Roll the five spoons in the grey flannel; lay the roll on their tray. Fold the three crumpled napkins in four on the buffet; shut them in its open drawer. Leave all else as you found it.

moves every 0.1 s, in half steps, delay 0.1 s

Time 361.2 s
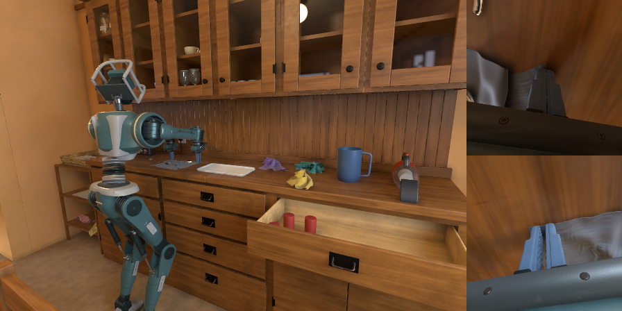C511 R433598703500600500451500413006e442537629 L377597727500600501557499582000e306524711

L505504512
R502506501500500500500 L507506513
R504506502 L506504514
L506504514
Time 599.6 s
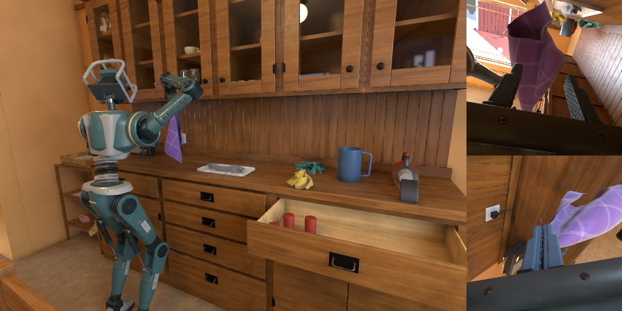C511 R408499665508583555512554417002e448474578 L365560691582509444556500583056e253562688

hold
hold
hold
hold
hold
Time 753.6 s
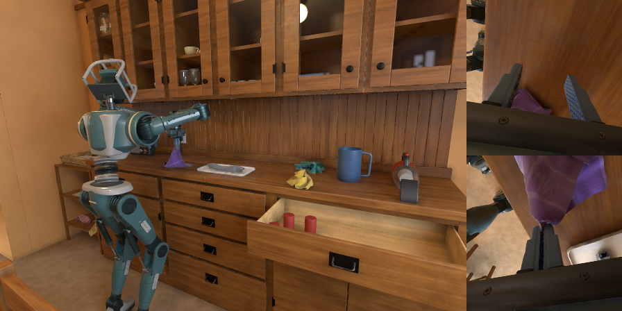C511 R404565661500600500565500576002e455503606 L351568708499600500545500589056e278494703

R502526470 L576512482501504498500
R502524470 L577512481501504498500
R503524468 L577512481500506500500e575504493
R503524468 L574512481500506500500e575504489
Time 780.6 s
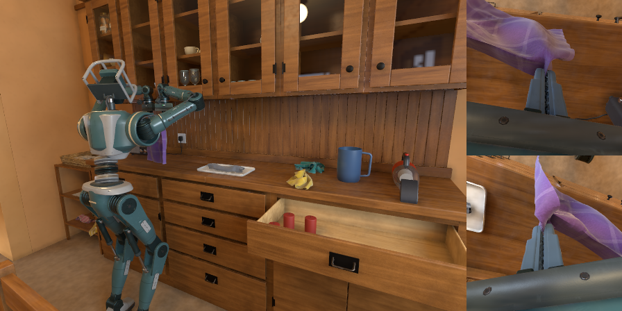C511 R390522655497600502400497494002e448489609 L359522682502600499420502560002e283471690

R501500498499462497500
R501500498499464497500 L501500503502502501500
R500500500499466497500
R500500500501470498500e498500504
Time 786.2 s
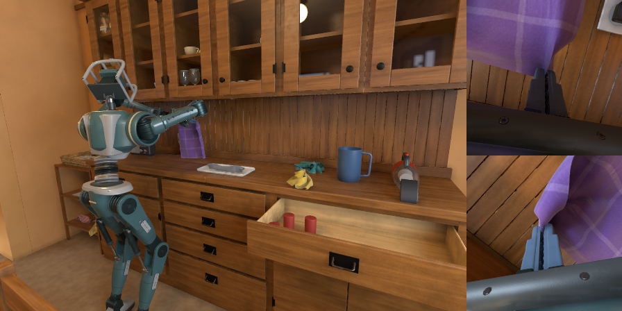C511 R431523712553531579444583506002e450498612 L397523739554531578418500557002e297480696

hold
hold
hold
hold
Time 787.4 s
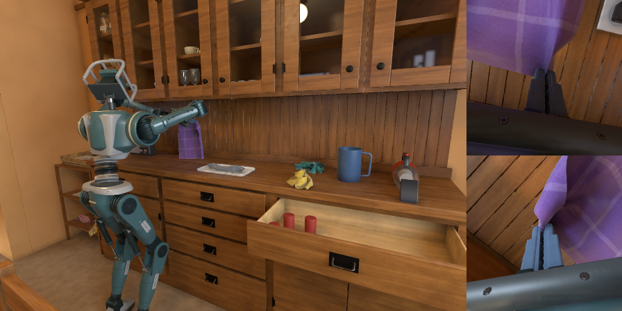C511 R431523712554531579444583506002e450498612 L397523739554531578418500557002e297480696

hold
hold
hold
hold
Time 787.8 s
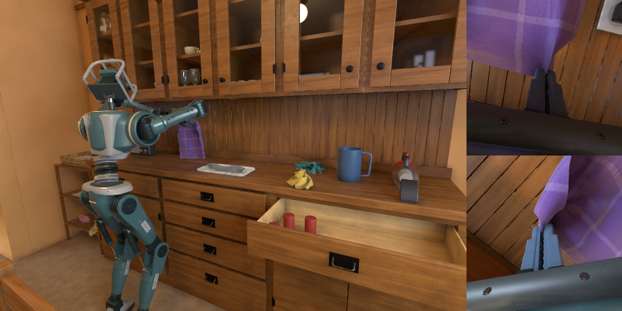C511 R431523712554531579444583506002e450498612 L397523739554531578418500557002e297480696

hold
hold
hold
hold
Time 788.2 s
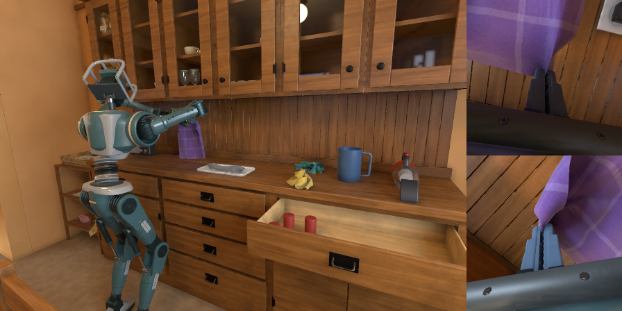C511 R431523712554531579444583506002e450498612 L397523739554531578418500557002e297480696

hold
hold
hold
hold
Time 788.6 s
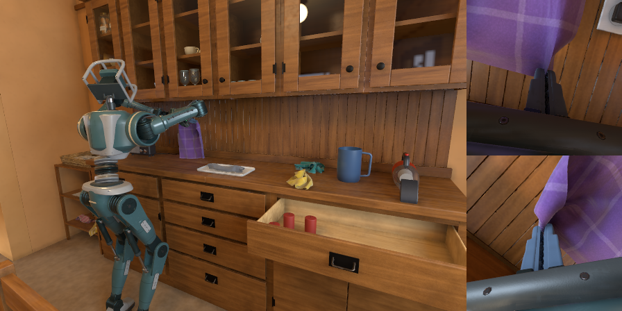C511 R431523712554531579444583506002e450498612 L397523739554531578418500557002e297480696

hold
hold
hold
hold
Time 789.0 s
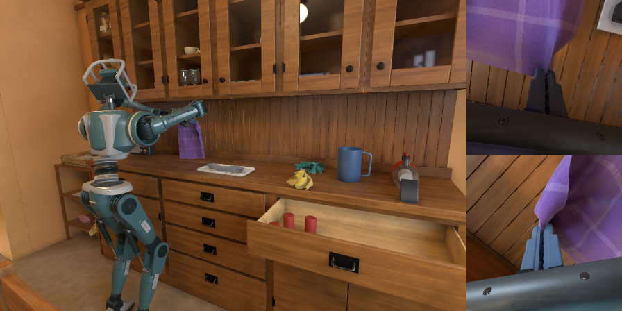C511 R431523712554531579444583506002e450498612 L397523739554531578418500557002e297480696

hold
hold
hold
hold
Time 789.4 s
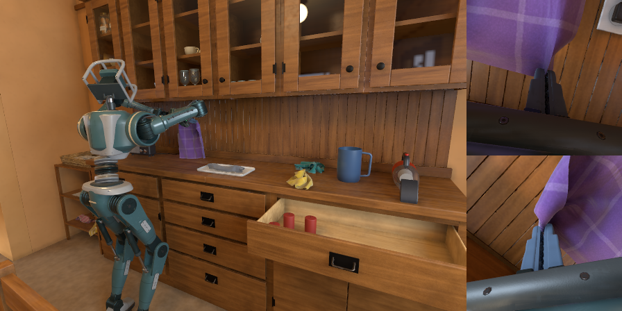C511 R431523712554531579444583506002e450498612 L397523739554531578418500557002e297480696

hold
hold
hold
hold
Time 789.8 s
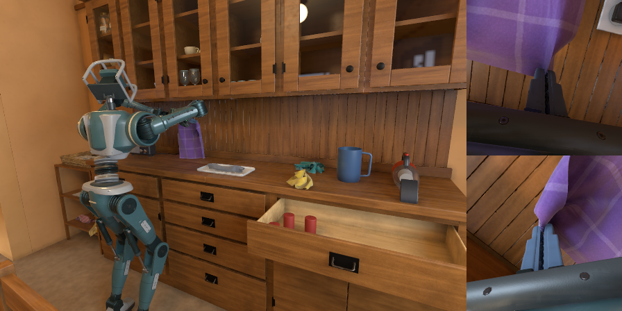C511 R431523712554531579444583506002e450498612 L397523739554531578418500557002e297480696

hold
hold
R497502496 L497504496
R494508490499502502500 L493508492499500502500
R489516481496502503500 L488516485496500503500
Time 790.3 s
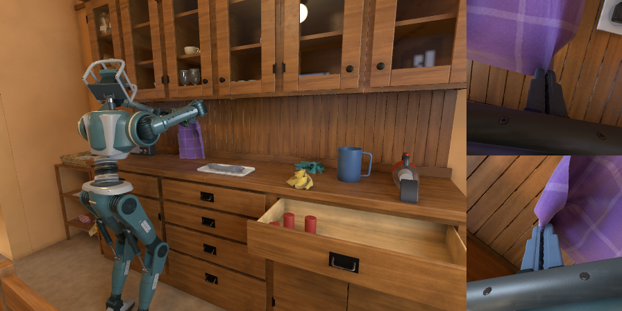C511 R431523712553531579444583506002e450498612 L396524738554531578418500557002e296480696

R483522476494500504500 L481522475494500504500
R479528467492500507500 L476528468490500506500
R473530460488500510500 L472530461487500507500e487492495
R471530456486502511500 L470530458484500510500e487486491
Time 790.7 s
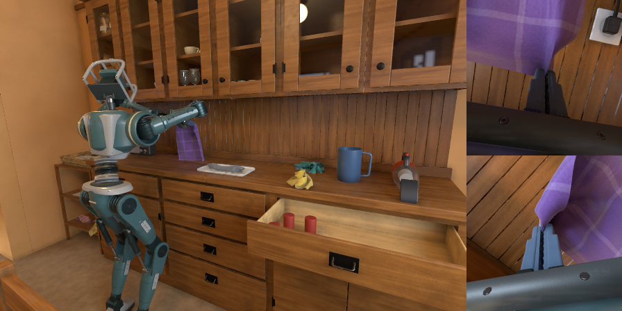C511 R427528707553536577441581503002e451499612 L393528733553536577418500557002e294480696

R469528455483502512500 L467530454483498512500
R468528453481500511500 L467530454482498513500
R468528453481500511500 L468528453482500513500
R470530453480500512500 L468528453480500512500e486488493
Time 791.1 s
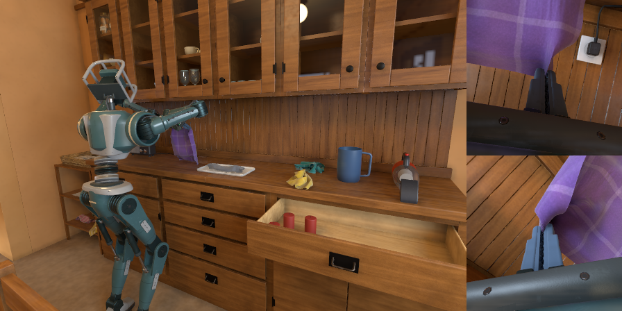C511 R420534697550549572434575493002e451499610 L386535724549549572417500556002e291477695

R469532455479500514500 L470530453480500512500e488488492
R469534455479500514500 L469534455479500514500e489492495
R467536454479500514500 L469536455478500516500e490496497
R468536453479500514500 L469534455479500514500e492498498
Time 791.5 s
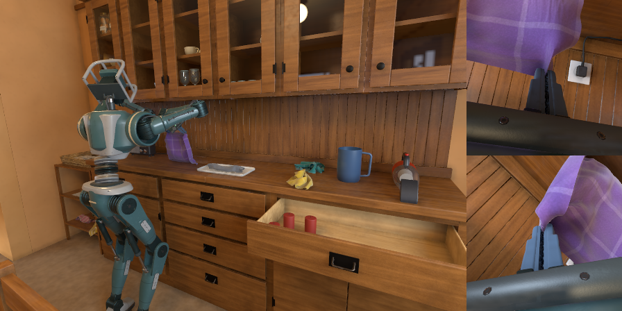C511 R413541687544564563427567483002e451499610 L379541713544564563418500557002e288475694

R470534453478500516500 L468534453479500514500e492500498
R471534456478500516500 L470534453478500516500e496500500
R471534456478500513500 L471534456478500516500e496502503
R471536459477500515500 L471536459477500515500e497506505
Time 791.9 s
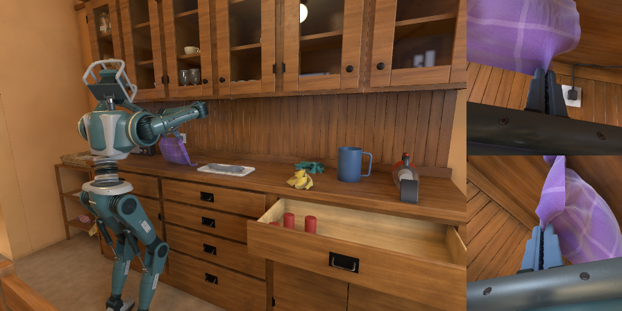C511 R406549677536577552420554474002e452500610 L372549703536577552418499557002e286475693

R472536461478502516500 L473538460477500515500e499508506
R474536462478502516500 L474536462477500515500e501510507
R473536460476502517500 L474536462477500515500
R473536460476502517500 L472536461477500515500
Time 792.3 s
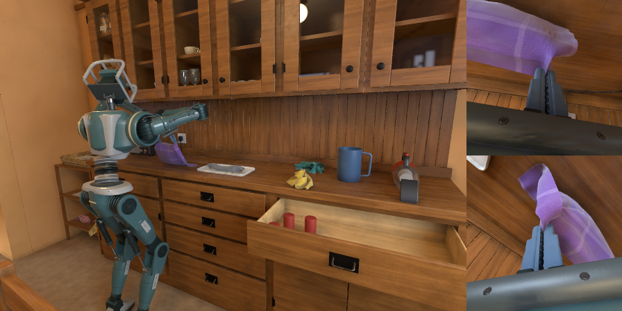C511 R400556668527588539415540467002e452503612 L366556695526589538418500557002e286477695

R472536461478502516500 L473536460477500515500
R474536462478502516500 L475536461478500516500
R474538462478504518500 L474536462478500516500
R476538463478504516500 L476540463477500515500
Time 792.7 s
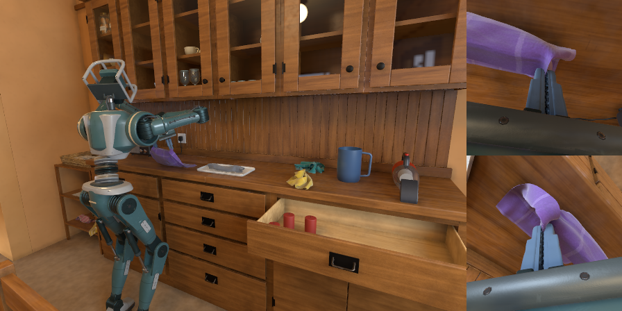C511 R394564660516596522410523463002e452508613 L360564686515596522418500557002e287480697

R477540466478502516500 L477540466477500515500e510520512
R478536469479502514500 L478536469479500514500
R482530473483504512500 L482530473483498512500
R487522482487502507500 L487522482489498508500
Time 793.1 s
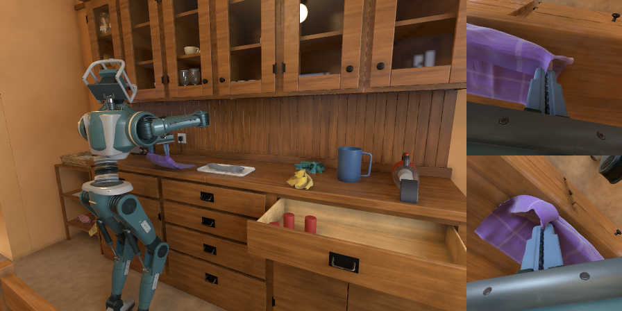C511 R389572652504600507407506463002e453514613 L355572679504600506418500557002e289485700

R492514489493502505500 L492514489493500505500
hold
R499502497499500502500 L498502499
L500500500
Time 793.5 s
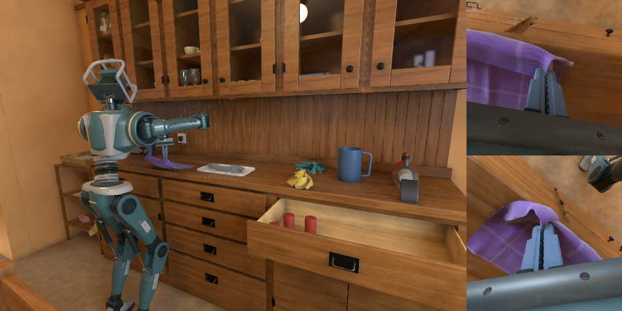C511 R387576649500600500407500464002e453517613 L353576676500600500418500557002e290488701

hold
hold
R504500504 L503500504
R508500511 L506500510
R515500519 L513502518
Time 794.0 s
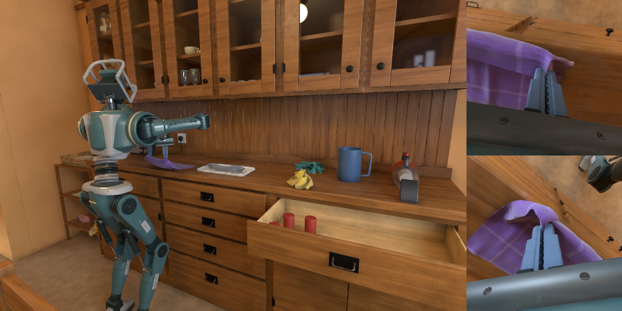C511 R388576650500600500407500464002e453517613 L353576676500600500418500557002e290488701

R521500526500502500500 L521502526
R527502531 L525502530
R531502536500502500500e503496495 L528502534
R532502539500504500500 L528502534
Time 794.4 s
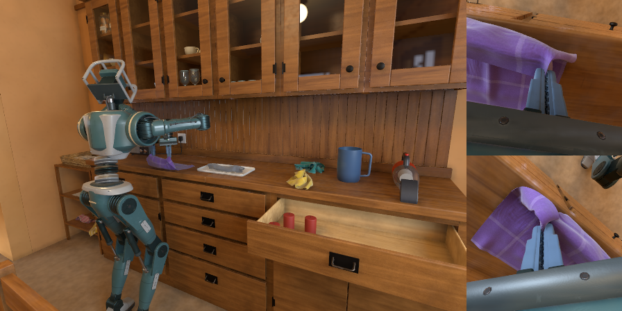C511 R393576656500600500406500465002e454517612 L358576682500600500418500557002e292489702

R530502538 L529502535501500498500
R529510537501502498500 L529508537e517508502
R529516537501504498500 L526514538
R527518536 L526518538
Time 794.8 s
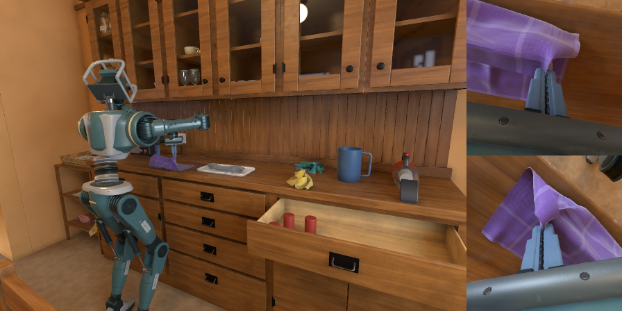C511 R399578664500600500406500467002e454517612 L364578690500600500418500557002e296492702

R526518538500502500500 L526518538
R526518538500502500500 L527518536
R527518536500504500500 L527518536
R526522533500504500500 L525522535
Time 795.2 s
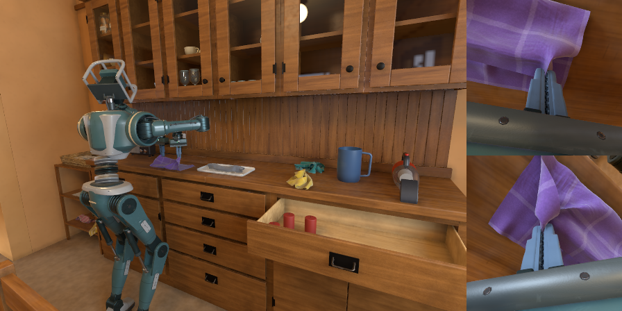C511 R405582672500600500405500469002e453520614 L370582698500600500418500557002e300496703

R524524532502504501500 L523524534
R520524530502504501500 L520524530e522516500
R519520525500504500500 L519520525
R513514518 L513516518
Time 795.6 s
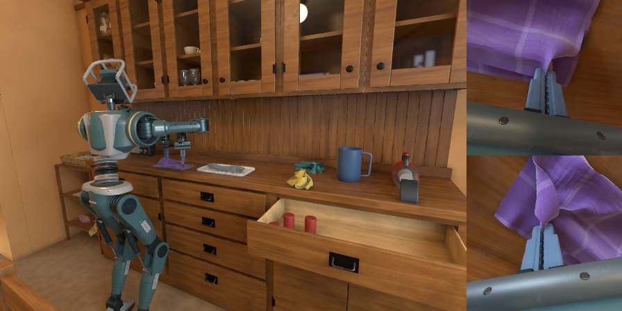C511 R410587678500600500404500472002e452522616 L374587705500600500418500557002e305501704

R508510511501502498500 L508510511
L504504504
R499500502
hold
